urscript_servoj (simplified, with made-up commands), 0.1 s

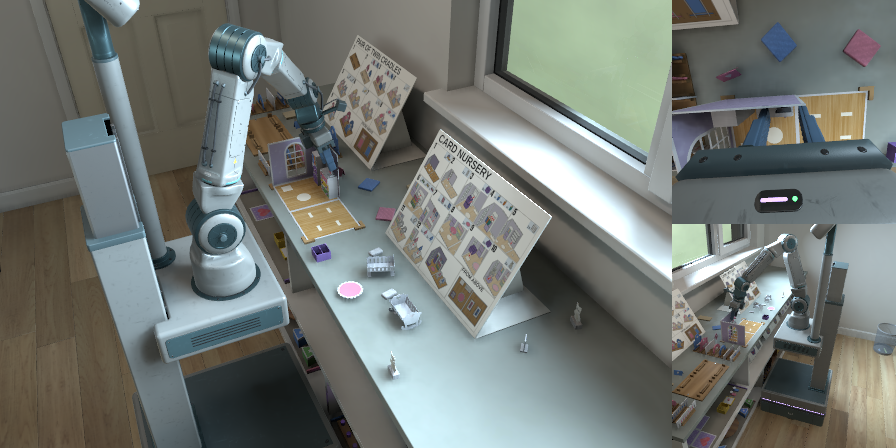R joints -1 13 40 123 -30 38 63, 424 236 831, 27 0 -96, 1 -100 0, 38. Torso joints 341. Base. Camera -110 -1229 1710, 29 77 -57, 92 -38 -5
servoj([-0.0255, 0.2249, 0.7050, 2.1505, -0.5311, 0.6719, 1.0924])
rq_move(168)
set_torso([0.341])
set_base([0.000, 0.000, 0.0000])

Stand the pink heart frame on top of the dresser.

servoj([-0.0380, 0.2361, 0.6942, 2.1608, -0.5532, 0.6547, 1.1163])
set_base([0.000, 0.000, 0.0003])
